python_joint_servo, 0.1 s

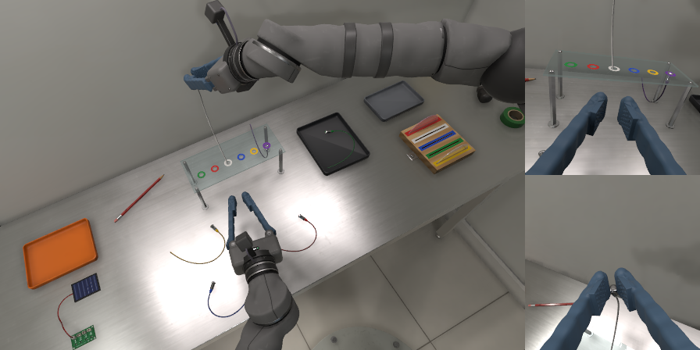R joints 95 -1 -95 61 -130 49 30, 755 194 293, 67 47 -58, 57 -82 0, 7. L joints -2 36 -32 124 -21 -49 -104, 552 198 97, 98 -11 -17, -11 -99 0, 14. Camera 201 249 783, 49 -16 -86, -39 -92 -6
right.servo_j([1.654, -0.025, -1.651, 1.059, -2.267, 0.847, 0.525])
right.gripper.move(0.007)
left.servo_j([-0.029, 0.634, -0.557, 2.164, -0.363, -0.860, -1.809])
left.gripper.move(0.014)

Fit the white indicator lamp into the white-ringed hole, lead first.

right.servo_j([1.655, -0.014, -1.656, 1.090, -2.287, 0.855, 0.552])
right.gripper.move(0.000)
